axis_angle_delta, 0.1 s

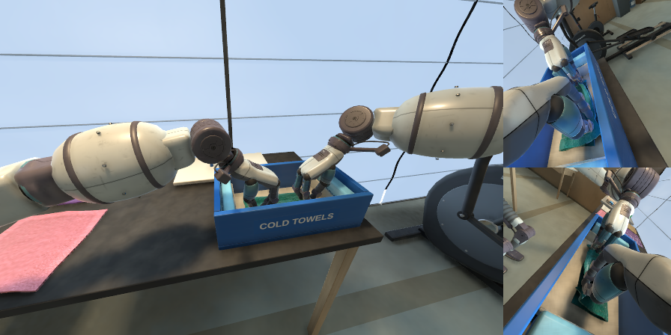R 653 -289 66, -1 -1 -100, 0 100 -1, 0, tips 22 56 150, 29 67 153, 6 68 153. L 636 -120 65, 0 -2 -100, -18 98 -2, 5, tips 21 -45 153, 30 -71 154, 6 -71 154. Base. Head -11 29. Camera 275 -18 409, 86 -17 -48, -20 -98 0

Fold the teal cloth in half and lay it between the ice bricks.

right position: 0.0 0.0 -0.2; thumb: 0.3 2.2 -1.0; index: 0.0 -1.6 -0.7; middle: 0.1 -0.9 -0.4
left position: 0.0 -0.3 -0.1; rotation: -0.16 -0.04 0.99 6.6; gripper: 1.3; thumb: 0.0 0.5 0.0; index: 0.0 -0.5 0.0; middle: 0.0 -0.4 0.0
base: 0.0 0.0 0.0
head: -0.1 0.0
